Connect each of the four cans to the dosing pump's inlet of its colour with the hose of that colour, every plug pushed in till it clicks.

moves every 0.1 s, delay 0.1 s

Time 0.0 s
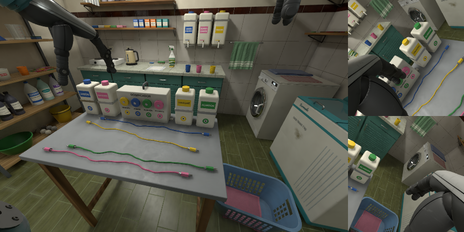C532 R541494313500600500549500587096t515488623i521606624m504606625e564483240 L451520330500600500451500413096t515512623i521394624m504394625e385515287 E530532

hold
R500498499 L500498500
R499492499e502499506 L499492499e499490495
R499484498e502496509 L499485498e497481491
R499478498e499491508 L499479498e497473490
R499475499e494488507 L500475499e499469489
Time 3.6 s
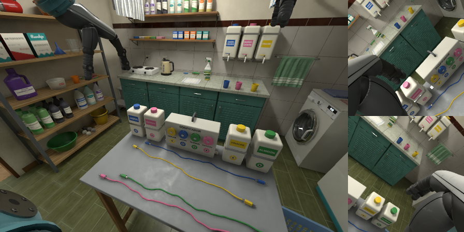C532 R548494324500600500550500587096t515488623i521606624m504606625e563496253 L457521342500600500451500413096t515512623i521394624m504394625e393506285 E530532

B525556531
B523551529
B521545526
B518537522
B514529517
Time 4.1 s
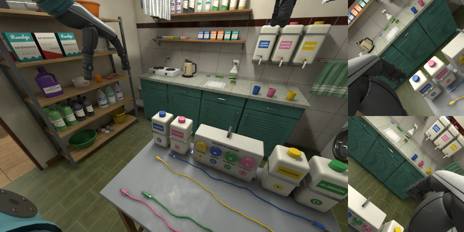C532 R548494324500600500550500587096t515488623i521606624m504606625e563496254 L457521342500600500451500413096t515512623i521394624m504394625e392507286 E530532

B509520512
B505511506
hold
hold
hold
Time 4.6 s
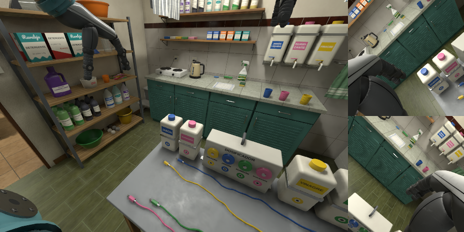C532 R548494324500600500550500587096t515488623i521606624m504606625e561496257 L457521342500600500451500413096t515512623i521394624m504394625e390507287 E530532

hold
hold
hold
hold
E499501
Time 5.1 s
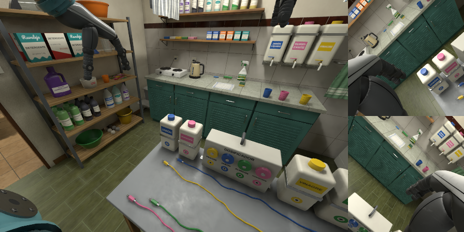C532 R548494324500600500550500587096t515488623i521606624m504606625e561496257 L457521342500600500451500413096t515512623i521394624m504394625e390506287 E530532

E483513
E455535
E424560
E404576
E404576
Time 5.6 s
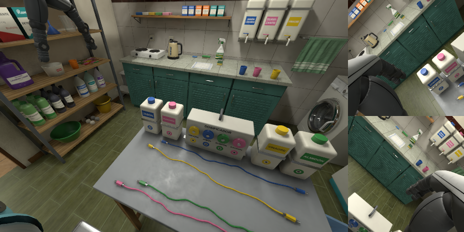C541 R527491333500600500531500595096t515488623i521606624m504606625e554492270 L435517331500600500470500405096t515512623i521394624m504394625e380503264 E518542

E425559
hold
hold
hold
hold
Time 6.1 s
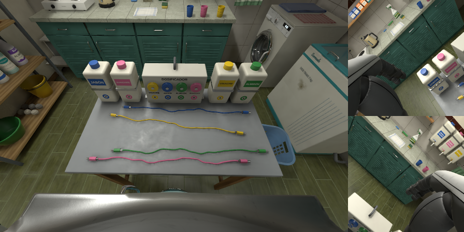C556 R494486339500600500500500600096t515488623i521606624m504606625e539488288 L407513309500600500500500400096t515512623i521394624m504394625e376499228 E500556

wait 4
Li498500500m500512501
Li496500500m500543488
Li495500500m501559464
Li496500500m502546454
Lm502522464
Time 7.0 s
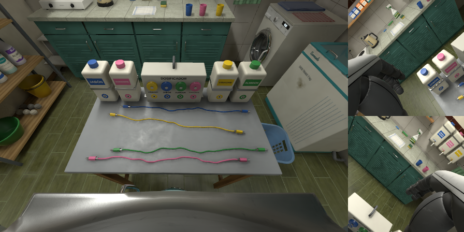C556 R493486339500600500499500600096t515488623i521606624m504606625e539488288 L406513309500600500501500400089t515512623i519395624m504422621e376499228 E500556

hold
Lm500502493
Lm500501495
L499501500m500500496
L495504500
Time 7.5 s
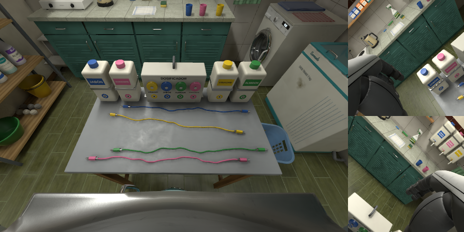C556 R493486339500600500499500600096t515488623i521606624m504606625e539488288 L406513309500600500501500400072t515512623i516395624m506456576e376499228 E500556

L489511501499499502500
L481520502499499503500
L475529504499500504500
L472538505498500505500
L474546508497501507500
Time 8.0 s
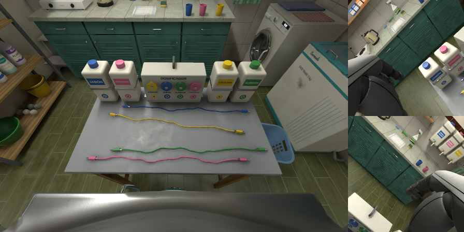C556 R493486339500600500499500600096t515488623i521606624m504606625e539488288 L400519309497600499502499400072t515512623i516395624m506456574e372506229 E500556

L480552511497504508500
L489555514497507509500
L500555518498509511500e494549527
L512551521499512512500e499549533
L524545524501514512500e505549538
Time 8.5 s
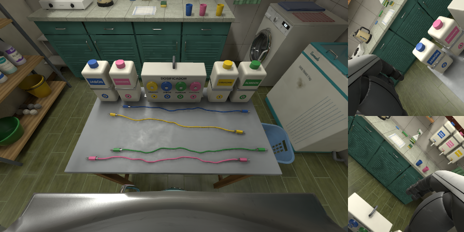C556 R493486339500600500499500600096t515488623i521606624m504606625e539488288 L390548316482598495493494400072t515512623i516395624m506456574e366531238 E500556

L534535526503516513500e510542541
L540527525505516514500
L544517523507516513500
L546510520508515511500
L543503516508514510500
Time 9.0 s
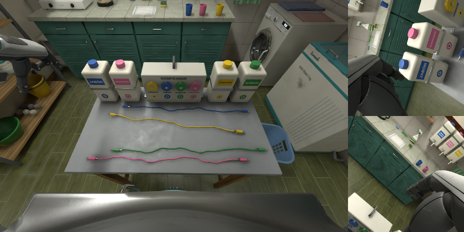C556 R493486339500600500499500600096t515488623i521606624m504606625e539488288 L407565329459591509467495406072t515512623i516395624m506456574e371552259 E500556

L537499512507512508500
L528498508506509506500
L518498504504505504500
L509499502502503502500
hold
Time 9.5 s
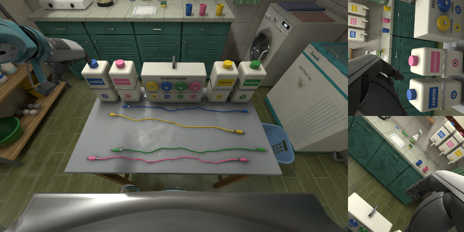C556 R493486339500600500499500600096t515488623i521606624m504606625e539488288 L423565336451583527451499413072t515512623i516395624m506456574e380559273 E500556

L500500500
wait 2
Rm500499500
Ri498500500m500485500
Ri496500500m500453485
Ri495500500m501444465
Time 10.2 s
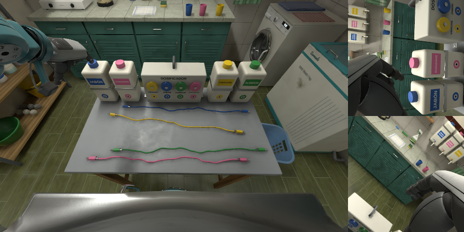C556 R493486339500600500499500600096t515488623i521606624m504603625e539488288 L425565336450582529449500414072t515512623i516395624m506456574e380559273 E500556

Ri496500500m502456453
Rm502480462
hold
hold
hold
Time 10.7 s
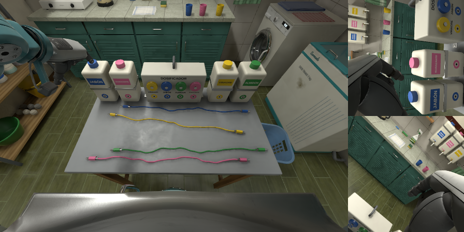C556 R493486339500600500499500600072t515488623i516605624m506544578e539488288 L425565336450582529449500414072t515512623i516395624m506456574e380559273 E500556

R501506503498495503500t500505501i500490501
R502515508495489506500t500511502i500484501e522510516
R509530516493482510500t500512501i500484497e542523529
R516543521492476514500t500511499i500487489e558535535
R524553521493475515500t500510494i501488483e566548533
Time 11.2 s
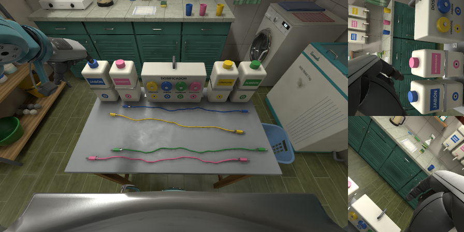C556 R494490341495600495488504599058t515495625i516593625m506543574e548493295 L425565336451582529449500414072t515512623i516395624m506456574e380559273 E500556

R531558517495478513500t500511488i501490486e562557526
R533560512498483511500t501512484i501491493e556562518
R534560509501488508500t501510487i500497498e552560507 Le500500500
R534559505502491505500t500508494
R534560501503493503500t499506499i500493498m500500499
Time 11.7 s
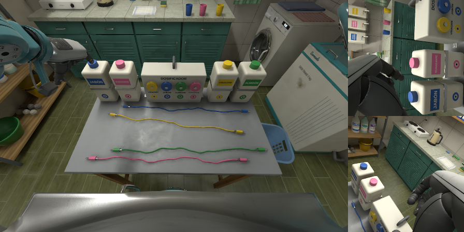C556 R507519350477596482451505587031t516513612i517575608m506543574e579522307 L425565336451582529449500414072t515512623i516395624m506456574e380559273 E500556

R533559497504495501500t499500499i500497500m500501500
R532560494505496499500t500501498
R531559491505497497500i500502501
R530559489505498495500t501503499i500499500
R530558486506499493500t501510498i502490497m500499498e534524469
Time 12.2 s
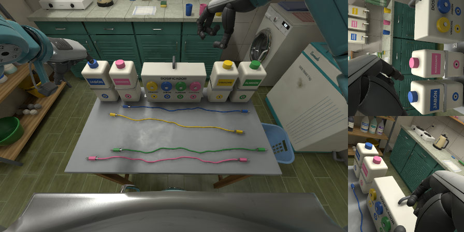C556 R524551349476596487442497582024t516519607i517571608m506544574e601547298 L425565336451582529449500414072t515512623i516395624m506456574e380559273 E500556

R531558484506500491500t500501500i500501500m500499500
R531557483506500489500t500500501
R532557483506501487500t500497501m500500501
R533556485507502485500
R535554487507503484500
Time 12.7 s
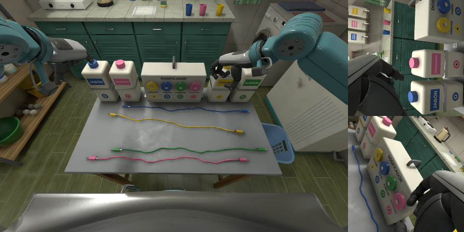C556 R543585341494600500441497581020t517522607i517572608m506543574e617558281 L425565336451582529449500414072t515512623i516395624m506456574e380559273 E500556

R539552492507506482500
R542550499507509481500
R545547507508512480500
R546544513508514480500
R545539517507515480500
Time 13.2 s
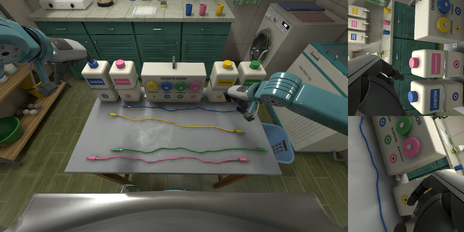C556 R563610339524597510450503586021t517522607i517572608m506543574e623563269 L425565336450582529449500414072t515512623i516395624m506456574e380559273 E500556

R543535520507516481500
R539530520507516482500e486516509
R533525519507515484500
R526518517506512486500
R519514513504509489500
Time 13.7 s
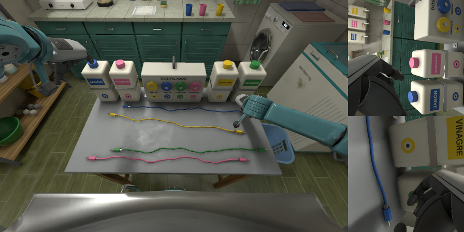C556 R589629349560580510479503598021t517522607i517572608m506543574e617572272 L425565336450582529449500414072t515512623i516395624m506456574e380559273 E500556

R512509509503506492500
R507505506502504495500
R503502503
hold
hold
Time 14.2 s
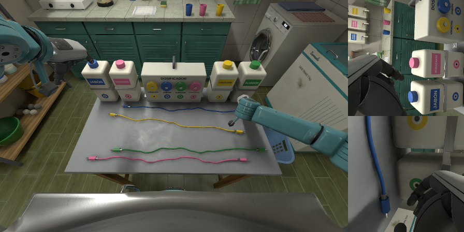C556 R595634353570571507490500599021t517522607i517572608m506543574e612576275 L425565336450582529449500414072t515512623i516395624m506456574e380559273 E500556

L501512504501501501500t500497501i500508502
L503526509501502501500t500492501i500513501
L505541514502503502500t500489501i500516498
L506551517502504503500t500489501i500512494
L507557518503505504500t500490498i500511486
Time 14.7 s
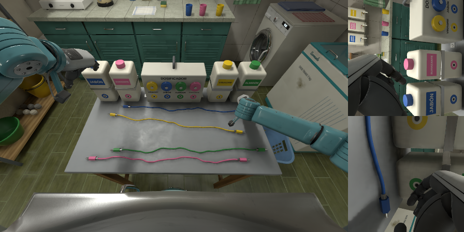C556 R595634353570571507490500599021t517522607i517572608m506543574e612576275 L426575340450581531448500415058t515505624i516408625m506456574e380563271 E500556

L507558519503505503500t500489492i501511485
L507558519503505503500t500488486i501510489e507520493
L507558519503506503500t501489484i501508495
L507558520503506503500t501490488i500503498
L507558519503505503500t500495494i500503499
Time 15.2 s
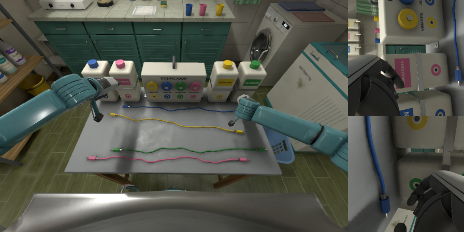C556 R595634353570571507490500599021t517522607i517572608m506543574e612576275 L429605350448576539440500420031t516487612i517425608m506456574e384575266 E500556

L507556519503505503500t500497498
L507552517503505503500i500501500
L505539513502504502500t500495499i500504499m500500499
L503525509502502501500t500498500i500501500m500501500
L501512505t500497500i500503500m500500499
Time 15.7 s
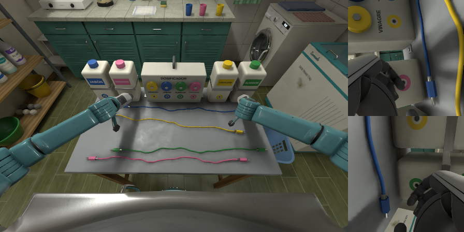C556 R595634353570571507490500599021t517522607i517572608m506543574e612576275 L432632359447571546434500425023t516481606i517428607m506456574e393586266 E500556

Lt501493498i501507498m500500497
L500500500t501500500i500499500m500500501
Lm500500501
R500501501t500503500i500497500 L500501501t500504501i499494501
R502508505t500503499i500497499 L500507504i499497501
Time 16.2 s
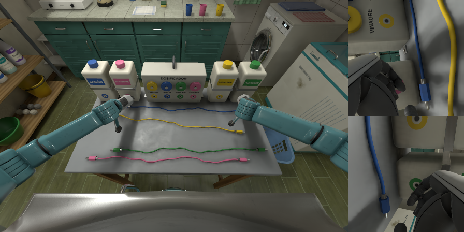C556 R595634353570571507490500599021t517522607i517572608m506543574e612576275 L432635361447570548433500425018t517477606i517431607m506457574e395587266 E500556

R503516508t500510497i501491497m500500497 L501514508
R502523508t500501500i500499500m500501500 L501519508
R502524506t501506498i501493498m500500498 L500521505
R501519503501500500500t500496502i499502502m500500502 L500518501
R500512500t500498501 L500511500
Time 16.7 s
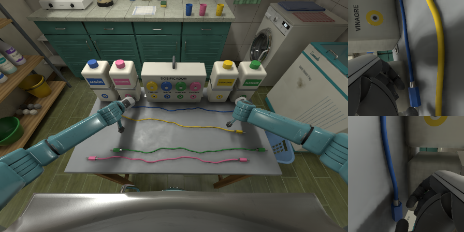C556 R596642356570571507490500599013t517528605i517567607m506544573e608580276 L433642363447571547433500425022t517479606i517427608m506457574e399590267 E500556

R500506500 L500505500
R500502500
hold
Rt501498501i500502501
Rt501502501i500498501 Lt500498501i500503500
R500501500t501504501i500496501 Lt501495501i501505500
R501500500i501495500 L499500500
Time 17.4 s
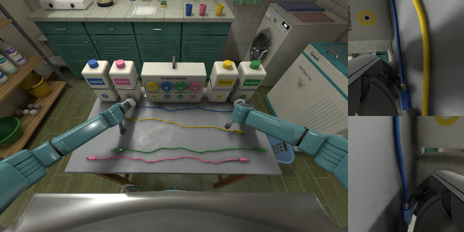C556 R596645357570571508490499600014t517526606i517567607m506543574e607581276 L433645364448571548433501425022t516479606i517428608m506457574e400591267 E500556

Rt501504500i501495500 Lt501496500i501505500
Ri501494500 L500500501i500505500
Rt501502500 Li500505500
R500501499t500502500i500495500 L500500500t501498500i501505500
Rt500501498i500497498m500500499 Lt501497500i501505500
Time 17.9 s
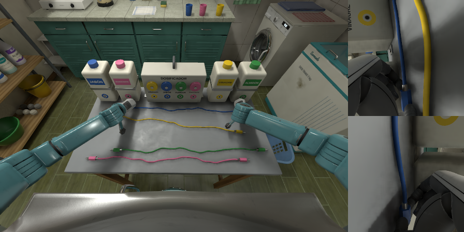C556 R597645357570571508490499600006t517531607i518561608m506543574e607581276 L433645364447571548433501425013t517474606i517435608m506457574e400591267 E500556

Rt501508496i502491495m500500497 Lt501496500i500501500
Rt502514492i503486491 Lt500495498i500505497m500500499
Rm500500497 Lt501489495i502511494m500500497
Rt502514493m500500497 Lt501487494i503513493
Rt501512494m500500497 Lt501493497i502507497m500500497
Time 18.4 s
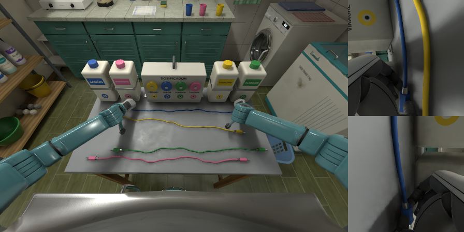C556 R597645356570571507490500600003t518533605i519558606m506543571e607581276 L433645363447571547433500425006t517469605i518440606m506457573e400591267 E500556

Rt501509496i502491495m500500497 Lt500495499i500505500m500500497
Rt500508496i501491495m500500497 Lt501496499i500504500m500500497
Ri501490495m500500497 Lm500500497
Rt501510495i501488494m500500497 Lt501494498i501507498m500500497
Rt501506497i502492496m500500497 Lm500500497
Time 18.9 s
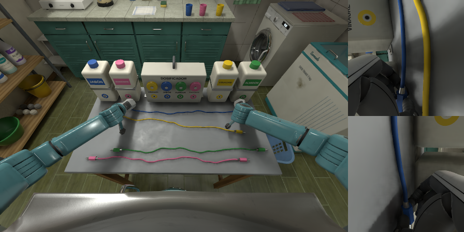C556 R596645356570571507490500600002t518534605i518559607m506544566e607581276 L433645364447571547433501425000t519465605i519443607m506456568e400591267 E500556

Ri502491495m500500497 Lt500496499i501505498
Rt501508496i502490494m500501498 Lt500499500i500500499m500500501
Rt501510495i502488493 Lt500502500i500497500m500500502
Rt501512494i502487492m500501499 L500500500t500503500i500497500
Rt501512493i502486491 Lt500503500i500497500
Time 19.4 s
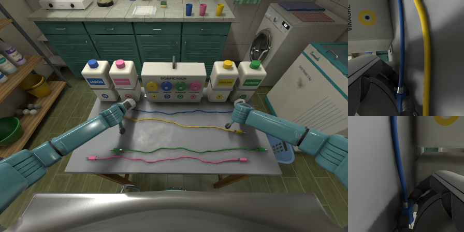C556 R597645356570571507490500600002t518534605i519558607m506544563e607581276 L433645364447571547433501425000t519464605i519444607m506457566e400591267 E500556

Rt501515492i501483491 Lt500503500i500497500
Lt499506501i499492500m500500502
Lt499511502i498486500m500500504
Lm500500505
Lt499506501i498494501m500500504
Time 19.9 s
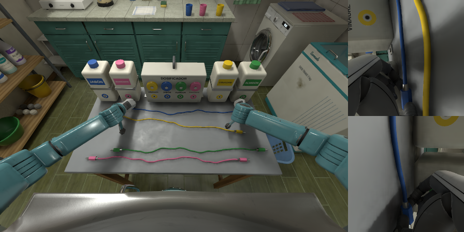C556 R596645357570571507490499600002t518534606i519558608m506545562e607581276 L433645363447571548433501425015t518474606i518432607m506457570e400591267 E500556

Lt499501500m500500503
Lt499500500
Li500501500
Lm500500501
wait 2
L500500499500492500500t500497500i500503500
L499500497500485500500t501495500i501505500e513508502
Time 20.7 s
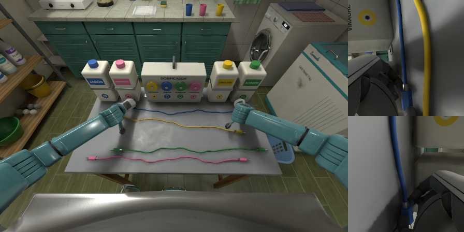C556 R596645357570571507490500600002t518534606i519558608m506545562e607581276 L433645364447571548433501425019t517477606i517429608m506457574e400591267 E500556

R501501500 L500500497500488500500
L500499499i501505500
Lt500498500i500505500
Li500505500
Lt500498500i500505500
